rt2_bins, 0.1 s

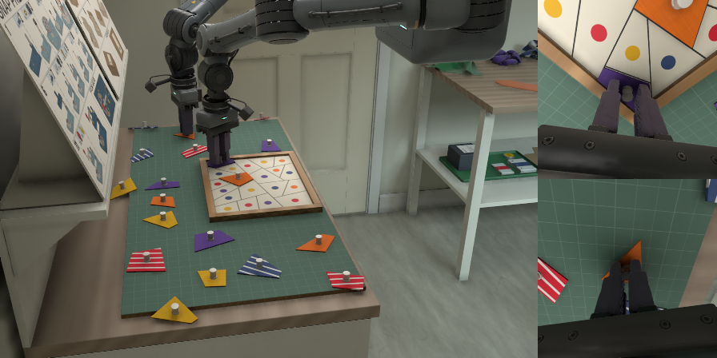R 536 -333 880, 1 0 -100, 26 -97 0, 11. L 466 -115 887, 0 0 -100, 81 58 0, 22. Base. Camera 574 1246 1499, -15 -88 -44, -99 17 -1

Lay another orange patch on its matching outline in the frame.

0 128 128 134 128 128 128 255 128 128 132 128 128 128 196 128 128 128
